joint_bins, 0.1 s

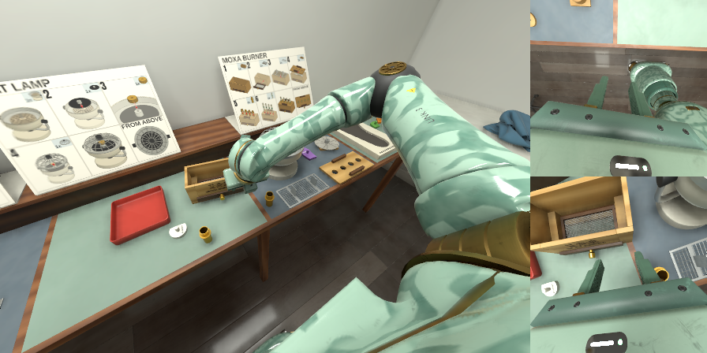R joints 112 40 -118 121 79 -83 125, 523 -183 96, 50 -8 -86, -17 -99 -1, 55. L joints 1 118 19 122 147 -100 56, 385 365 260, 0 1 -100, -20 -98 -1, 38. Torso joints 267. Base. Head -32 45. Camera 165 -43 505, 61 -37 -70, -52 -85 0

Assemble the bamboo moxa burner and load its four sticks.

134 147 126 134 134 133 107 153 130 128 128 128 129 127 129 87 127 128 128 128 128 128
